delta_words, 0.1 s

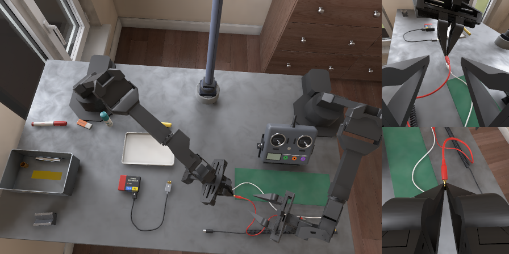R 141 897 138, 60 73 -32, -34 -12 -93, 2. L 209 856 100, -83 36 42, 43 -5 90, 47. Camera 999, 1 92 39, 100 -1 0

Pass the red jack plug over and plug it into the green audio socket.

R right 0 tipaway 0 close 2 L left 2 down 11 away 2 tipaway 1 ccw 2 close 19
